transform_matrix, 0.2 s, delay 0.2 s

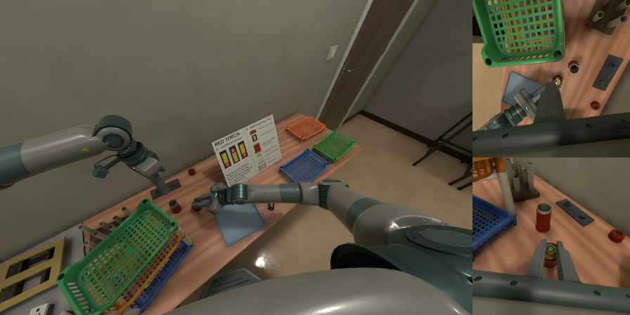R 510 84 57, 32 75 -57, 92 -40 -1, 20. L 474 158 270, -9 -14 -99, 71 69 -16, 0. Base. Camera 131 -19 776, 64 -17 -75, -25 -97 0
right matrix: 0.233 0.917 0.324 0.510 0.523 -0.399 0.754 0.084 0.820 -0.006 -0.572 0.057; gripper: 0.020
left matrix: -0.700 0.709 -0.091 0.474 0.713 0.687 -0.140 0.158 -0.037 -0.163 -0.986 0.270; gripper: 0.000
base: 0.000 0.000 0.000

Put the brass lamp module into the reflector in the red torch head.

right matrix: 0.234 0.917 0.324 0.510 0.523 -0.399 0.753 0.084 0.819 -0.006 -0.573 0.054; gripper: 0.000
left matrix: -0.699 0.709 -0.091 0.475 0.714 0.686 -0.140 0.158 -0.036 -0.163 -0.986 0.270
